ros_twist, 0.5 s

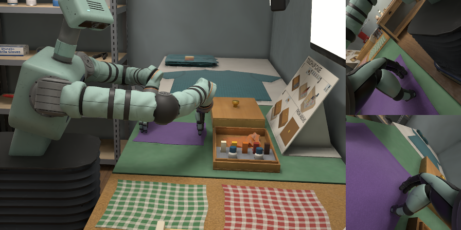R 590 101 13, 0 0 -100, 17 99 0, 40, tips 12 11 105, 20 63 105, 5 65 105. L 384 127 13, 0 -1 -100, 18 98 -1, 40, tips 12 -12 104, 20 -64 105, 5 -64 105. Base. Camera 385 -1415 553, 6 95 -30, 100 -6 1

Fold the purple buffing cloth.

right_twist: {linear: {x: 0.001, y: 0.007, z: 0.000}, angular: {x: 0.00, y: 0.00, z: 0.00}}
right_gripper: {position: 0.018}
right_thumb: {thumb_x: -0.002, thumb_y: 0.004, thumb_z: 0.000}
right_index: {index_x: 0.000, index_y: -0.016, index_z: 0.000}
right_middle: {middle_x: 0.000, middle_y: -0.014, middle_z: 0.000}
left_twist: {linear: {x: -0.001, y: -0.007, z: -0.002}, angular: {x: 0.00, y: 0.00, z: 0.00}}
left_gripper: {position: 0.017}
left_thumb: {thumb_x: 0.001, thumb_y: -0.006, thumb_z: 0.000}
left_index: {index_x: 0.000, index_y: 0.012, index_z: 0.000}
left_middle: {middle_x: 0.000, middle_y: 0.015, middle_z: 0.000}
cmd_vel: {linear: {x: 0.000, y: 0.000}, angular: {z: 0.000}}
